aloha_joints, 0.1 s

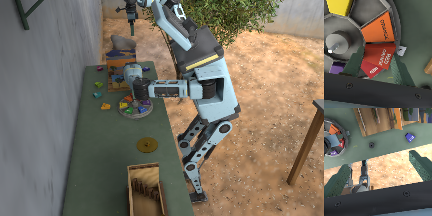R joints 10 134 33 96 135 -97 27, 406 -360 405, 0 0 -100, 0 -100 0, 110. L joints 108 -7 -96 78 -93 84 -92, 428 -125 52, 0 -1 -100, 4 -100 1, 49. Torso joints 445. Base. Camera 400 1376 1071, -8 -79 -61, -99 11 -1
[1.879, -0.130, -1.669, 1.360, -1.624, 1.459, -1.607, 0.44, 0.175, 2.345, 0.568, 1.680, 2.355, -1.693, 0.473, 1.00, 0.445, 0.000, 0.000, 0.000]

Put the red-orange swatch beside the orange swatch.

[1.864, -0.132, -1.682, 1.354, -1.637, 1.444, -1.608, 0.34, 0.175, 2.344, 0.568, 1.681, 2.355, -1.694, 0.473, 1.00, 0.445, 0.000, 0.000, 0.000]
